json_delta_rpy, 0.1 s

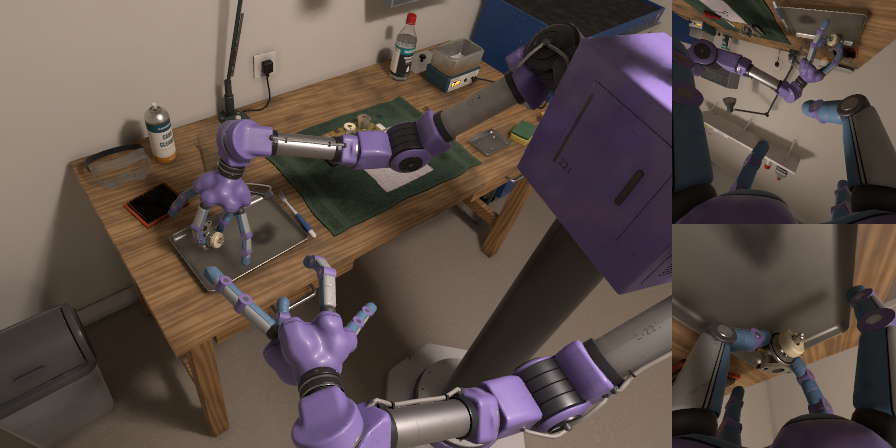R 766 -353 60, 37 21 -91, 66 62 41, 42, tips 0 -38 177, 115 0 177, 1 24 179, -115 0 177. L 647 14 329, -9 -98 -19, 46 13 -88, 76, tips 0 48 179, 145 0 159, 0 -48 179, -146 0 157. Camera 782 438 993, -27 -61 -75, -95 30 10

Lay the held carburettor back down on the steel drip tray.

{"right": {"position": {"x": 0.2, "y": 0.1, "z": -2.0}, "grip": 0.14}}
